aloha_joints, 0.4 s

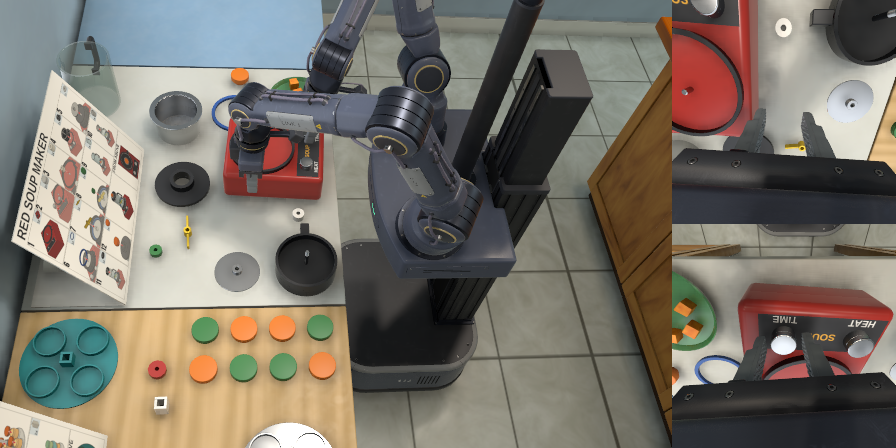R joints -1 17 34 129 -43 48 60, 334 -92 972, 17 2 -98, -9 100 0, 41. L joints -25 31 -3 93 -19 65 27, 461 80 1013, 0 0 -100, 9 100 0, 41. Torso joints 520. Base. Camera 442 945 2168, -11 -54 -83, -99 6 9
[-0.439, 0.547, -0.047, 1.618, -0.329, 1.137, 0.475, 0.37, -0.024, 0.300, 0.587, 2.243, -0.755, 0.843, 1.043, 0.37, 0.520, 0.000, 0.000, 0.000]

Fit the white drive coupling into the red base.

[-0.426, 0.450, 0.006, 1.707, -0.366, 1.084, 0.294, 0.44, 0.006, 0.229, 0.619, 2.188, -0.646, 0.928, 0.923, 0.37, 0.520, 0.000, 0.000, 0.000]
